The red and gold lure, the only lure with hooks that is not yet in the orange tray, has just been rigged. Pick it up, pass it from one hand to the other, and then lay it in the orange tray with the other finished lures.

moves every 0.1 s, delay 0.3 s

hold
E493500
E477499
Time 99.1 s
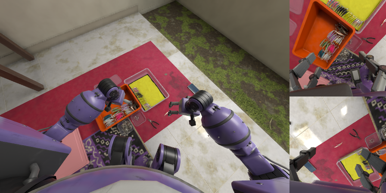C568 R556654283500600500402500520128e602595212 L457659300500600500598500480128e398602239 E511569

E465499
E468499
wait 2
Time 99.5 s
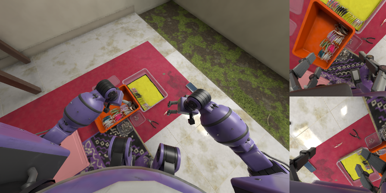C568 R554654285500600500401500515128e603595217 L454659298500600500599500485128e398602234 E508569

hold
hold
hold
hold
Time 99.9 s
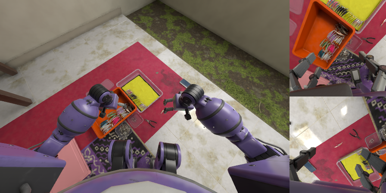C568 R549654290500600500400500506128e605595227 L448659294500600500600500494128e399602226 E503569

R499508505500489500460
R497516510500477500460
R496524513500469500460
R495530515500465500500
R496534516500463501460
R496534515500462501460
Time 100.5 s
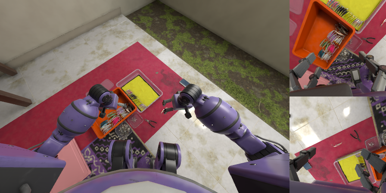C568 R549657292500600500401500489128e605594230 L448659293500600500600500494128e399602225 E503569

R496534513501463501460
R496535512501463501460
R497536510500463500471
R497536509500462500500
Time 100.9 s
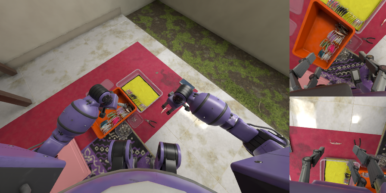C568 R547670298500600499417500444087e605592241 L448659293500600500600500494128e399602225 E503569

R498536507501462501500
R499536506501463501500
R499536505500463500500
R498536504500462500500
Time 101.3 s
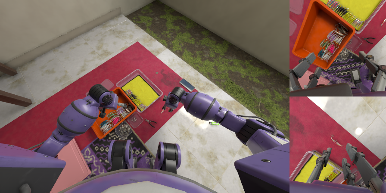C568 R545688304501600499468499405044e601593251 L448659293500600500600500494128e399602225 E503569

R499532503501462500500
R500526501501464501500
R500520500500469500500
R500514500500476500500
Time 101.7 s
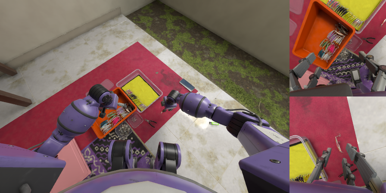C568 R545704306500600499524499403044e594594258 L448659293500600500600500494128e399602225 E503569

R500507501500486500500
hold
hold
hold
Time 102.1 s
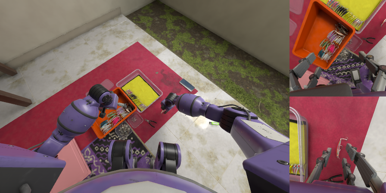C568 R544714306500600500565500424044e589595263 L448659293500600500600500494128e399602225 E503569

R499507497500500500506
R497514496
R497517496
R500515499500500500476
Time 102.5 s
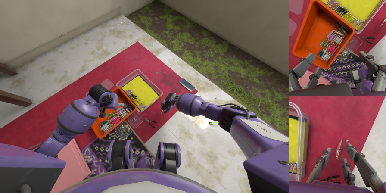C568 R545714307500600500569500427044e589595263 L448659293500600500600500494128e399602225 E503569

R502512500
R503509503
R502506503
R501504501
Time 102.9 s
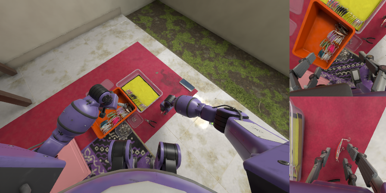C568 R544721305500600500569500427050e584598263 L448659293500600500600500494128e399602225 E503569

R500503500
hold
R500502500500500500490
R500502500500500500490
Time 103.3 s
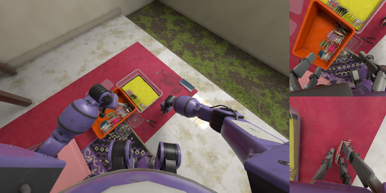C568 R545724306500600500569500427023e581599263 L448659293500600500600500494128e399602225 E503569

R500502500500500500490
hold
R500501499500500500494
hold
R500501499500500500494
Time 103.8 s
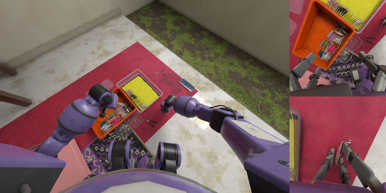C568 R545724306500600500569500427020e581599263 L448659294500600500600500494128e399602225 E503569

R500501499500500500504
R500500499
R500494499
R500486500
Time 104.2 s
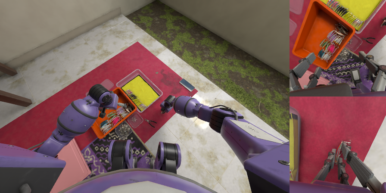C568 R545724306500600500569500427013e581599263 L448659293500600500600500494128e399602225 E503569

R500477499
R500474497
R500482497
hold
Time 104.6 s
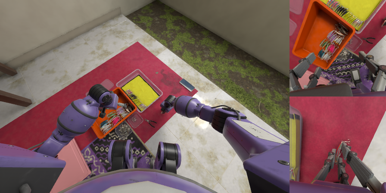C568 R545722306500600500569500427013e584598263 L448659293500600500600500494128e399602225 E503569

hold
hold
Re501497505
Re501492513
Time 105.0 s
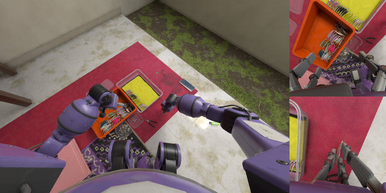C568 R545714305500600500569500427013e590595262 L448659293500600500600500494128e399602225 E503569

Re500487520
Re499485524
Re497485524
Re496485524
